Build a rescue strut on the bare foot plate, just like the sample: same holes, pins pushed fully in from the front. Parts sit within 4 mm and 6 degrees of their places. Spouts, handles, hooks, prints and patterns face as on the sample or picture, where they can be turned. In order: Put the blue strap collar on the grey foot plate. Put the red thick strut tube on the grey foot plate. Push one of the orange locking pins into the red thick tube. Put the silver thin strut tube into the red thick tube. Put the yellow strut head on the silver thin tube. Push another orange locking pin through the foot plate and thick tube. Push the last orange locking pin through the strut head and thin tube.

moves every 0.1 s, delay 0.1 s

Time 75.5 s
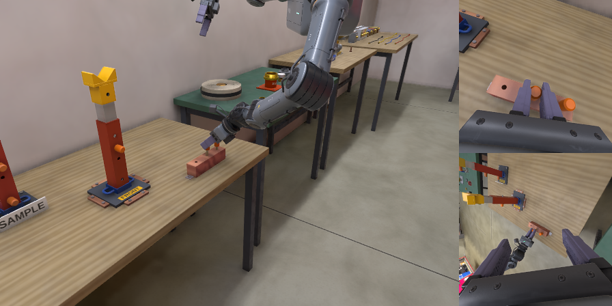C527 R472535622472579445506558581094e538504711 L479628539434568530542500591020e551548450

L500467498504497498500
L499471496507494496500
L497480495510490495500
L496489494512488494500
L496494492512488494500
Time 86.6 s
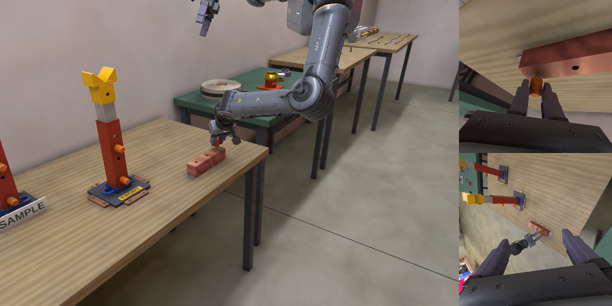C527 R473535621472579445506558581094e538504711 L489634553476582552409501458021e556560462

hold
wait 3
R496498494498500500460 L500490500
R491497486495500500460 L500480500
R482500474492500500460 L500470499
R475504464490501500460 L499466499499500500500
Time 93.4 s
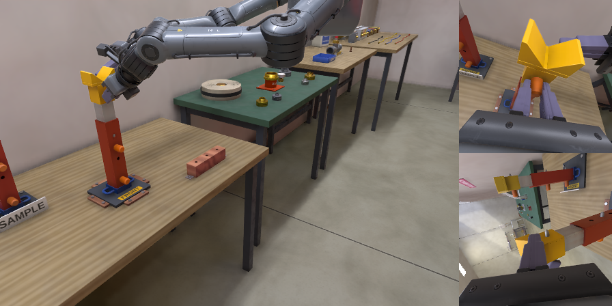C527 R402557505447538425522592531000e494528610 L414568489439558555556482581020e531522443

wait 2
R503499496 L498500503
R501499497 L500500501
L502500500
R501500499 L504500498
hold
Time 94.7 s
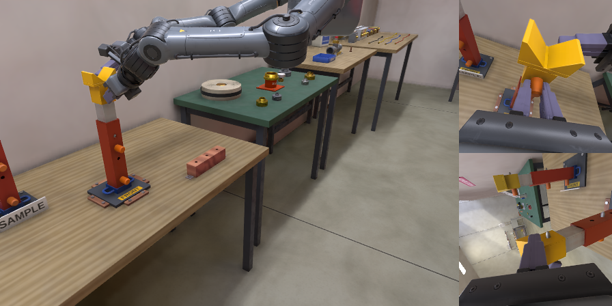C527 R403557505448538424522593531000e494527609 L415568489439557554556482581020e533522442

hold
hold
hold
hold
R500499504 L503500497
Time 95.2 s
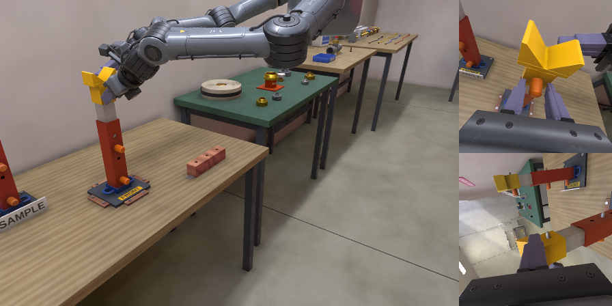C527 R402557505448538424522593531000e494527609 L415568489438557554556483581036e533522442

R499496511 L508500494
R502494521 L516500489500500499540
R508492530 L522501485500500499540
R518492534500500500540 L526500482501500500540
R530493532500500500540 L529501481501500500540
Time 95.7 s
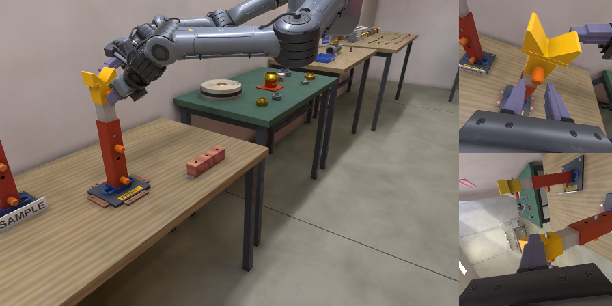C527 R405554515448538424522592531000e494534625 L423568483439557554556483581036e542520436

R536494528500500500540 L525500482500500500540
R535495525499500500540 L518500487500501500540
R527495521499500500540 L510500493500500500532
R519497515500499500540 L504500498500500500500
R511498507500499500540
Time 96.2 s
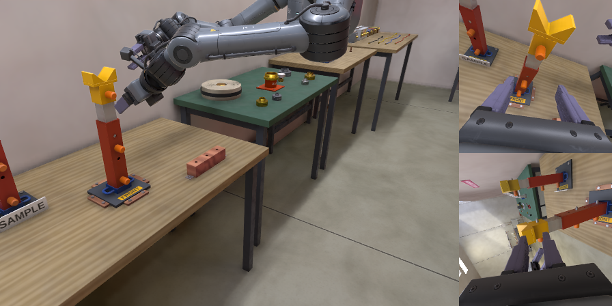C527 R422551529447538424522593531042e500543644 L433568477439557554556482581088e551516432

R504500502500500500540
R501500500500500500530
hold
hold
hold
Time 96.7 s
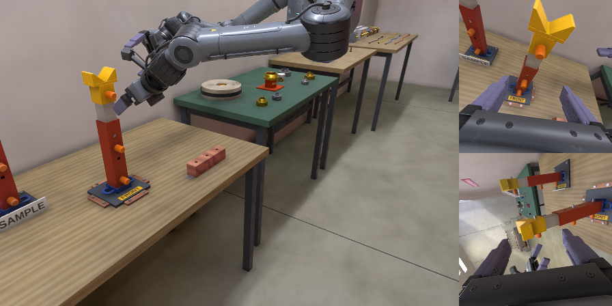C527 R424551531448538424521593531094e501543645 L433568476439557555556482581094e550516432

hold
hold
hold
hold
hold
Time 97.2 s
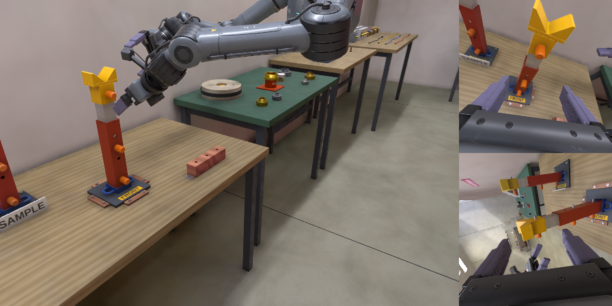C527 R424551531448538424521593531094e501543645 L433568476439557555556482581094e550516432

hold
hold
hold
hold
hold
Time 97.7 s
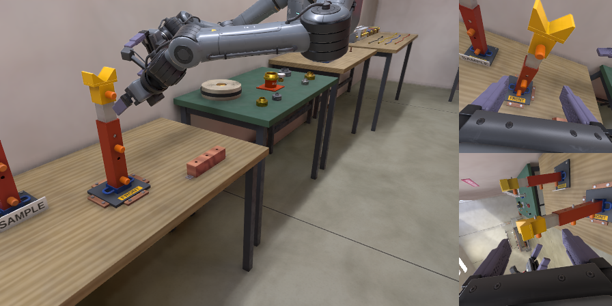C527 R424551531448538424521593531094e501543645 L433568476439557555556482581094e550516432

done
